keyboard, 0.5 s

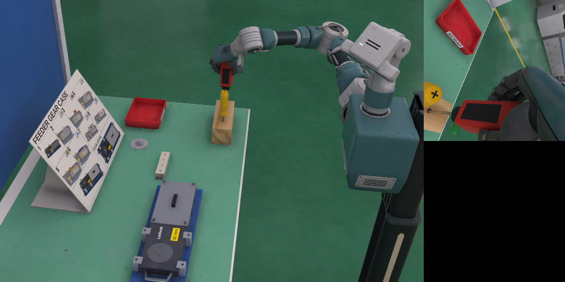R 78 1000 1736, 16 88 45, -96 2 30, 36, tips 15 18 124, 21 69 125, 5 70 125, -12 72 121, -28 67 109. Base. Camera 1236, 2 60 80, 100 -3 0

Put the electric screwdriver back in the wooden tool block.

> f31 x15 thumb 1 0 0
